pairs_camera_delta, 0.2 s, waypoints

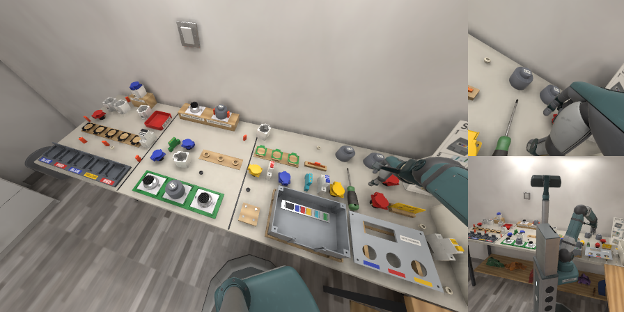R 521 77 579, 0 57 82, 62 -64 45, 31, tips 15 15 125, 15 79 126, 6 44 74. Base. Head 76 55. Camera 633, 0 -57 -82

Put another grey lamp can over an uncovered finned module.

position x=+0 y=+0 z=+0 rotation rx=+0.0 ry=+0.1 rz=+0.0 grip=+1 thumb thumb_x=+0 thumb_y=+0 thumb_z=+0 index index_x=+0 index_y=+0 index_z=+0 middle middle_x=+0 middle_y=+0 middle_z=+0 | base forward=+0 left=+0 turn_left=+5.2
